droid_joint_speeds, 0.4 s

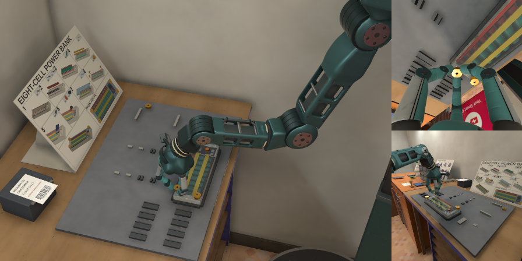R joints -37 16 89 -10 -66 -165, 456 261 71, 0 0 -100, -92 -39 0, 16, tips 0 -17 151, 14 8 152, -14 8 151. Torso joints 835. Base. Camera -82 1148 1267, 35 -64 -68, -88 -47 0

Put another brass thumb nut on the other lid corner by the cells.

[0.00, -0.01, -0.08, -0.01, 0.08, 0.02, 0.99, 0.000, 0.000, 0.000, 0.000, 0.000, 0.000, 0.000, 0.000, 0.000, 0.000, 0.000, 0.000, 0.000]
